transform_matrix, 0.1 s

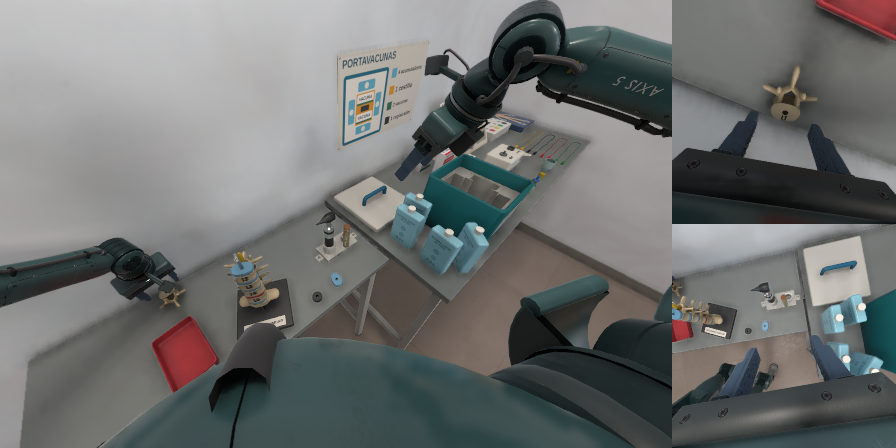R 425 -274 417, 37 18 -91, 44 -90 0, 66. L 552 365 64, 24 16 -96, -59 81 -1, 66. Base. Camera 107 -23 647, 67 -20 -72, -29 -96 0
right matrix: 0.822 0.435 0.367 0.425 0.396 -0.900 0.181 -0.274 0.410 -0.004 -0.912 0.417; gripper: 0.066
left matrix: -0.773 -0.589 0.236 0.552 -0.566 0.808 0.162 0.365 -0.286 -0.008 -0.958 0.064; gripper: 0.066
base: 0.000 0.000 0.000

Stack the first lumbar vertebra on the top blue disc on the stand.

right matrix: 0.822 0.436 0.367 0.425 0.396 -0.900 0.181 -0.274 0.410 -0.004 -0.912 0.418
left matrix: -0.777 -0.582 0.240 0.554 -0.557 0.813 0.168 0.366 -0.293 -0.003 -0.956 0.046
